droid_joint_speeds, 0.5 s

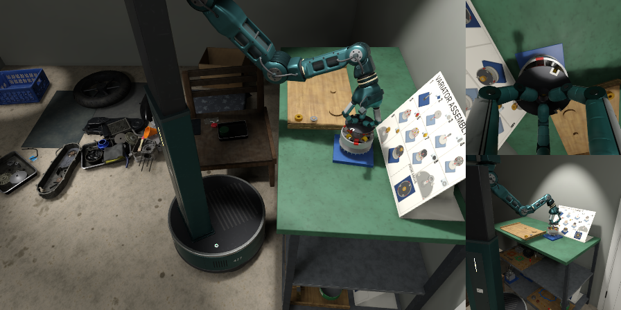R joints 44 38 78 -23 -84 -147, 447 -406 145, 0 1 -100, -17 99 1, 20, tips 0 -19 136, 16 9 136, -15 9 136. Torso joints 763. Base. Camera -290 -1075 964, 25 65 -72, 91 -42 -6

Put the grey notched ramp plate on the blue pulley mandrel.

[0.01, 0.00, -0.03, 0.00, 0.03, 0.01, 0.97, 0.000, 0.000, 0.000, 0.000, 0.000, 0.000, 0.000, 0.000, 0.000, 0.000, 0.000, 0.000, 0.000]
